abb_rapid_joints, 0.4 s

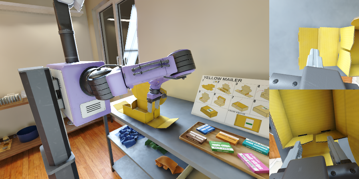R joints 105 41 60 107 -61 -71 -10, 472 -123 86, 1 14 -99, 100 1 1, 64. L joints 105 70 62 124 -83 -71 70, 467 239 105, 28 -13 -95, -14 -99 9, 0. Torso joints 751. Base. Camera -155 -670 469, 63 73 -27, 74 -67 -8
T_ROB_R: MoveAbsJ [105.0,40.7,60.4,107.1,-60.6,-71.4,-10.1], vmax, fine, tool0;
T_ROB_R: g_MoveTo 64.4;
T_ROB_L: MoveAbsJ [105.1,69.6,62.4,124.2,-83.3,-71.4,70.1], vmax, fine, tool0;
T_ROB_L: g_MoveTo 0.0;
Set_torso [751.2];
Set_base [0.0,0.0,0.0];

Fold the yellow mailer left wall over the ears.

T_ROB_R: MoveAbsJ [104.2,40.4,60.1,106.7,-61.2,-70.9,-10.3], vmax, fine, tool0;
T_ROB_R: g_MoveTo 64.9;
T_ROB_L: MoveAbsJ [104.1,76.7,59.0,120.9,-83.5,-67.3,74.8], vmax, fine, tool0;
Set_base [-0.1,0.0,0.0];
